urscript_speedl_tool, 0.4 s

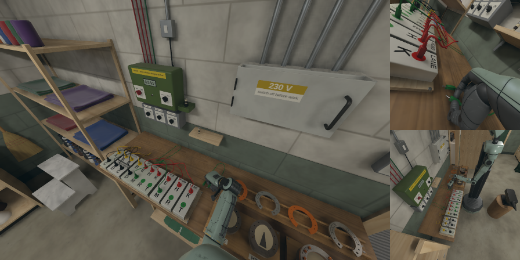R 102 834 458, -4 99 11, -46 -11 88, 0, tips 23 43 128, 25 68 131, 8 52 82, -13 49 73. Base. Head -62 38. Camera 839, 0 62 79, 100 0 0

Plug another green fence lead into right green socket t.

speedl(in_tool([0.000, 0.053, -0.120, 0.05, -0.06, 0.08]), a=5)
rq_move(254)
set_thumb([0.000, 0.000, 0.000])
set_index([0.001, -0.003, -0.002])
set_middle([0.000, 0.003, -0.013])
set_ring([0.000, 0.005, -0.012])
set_base([0.000, 0.000, 0.000])
set_head([0.00, 0.00])
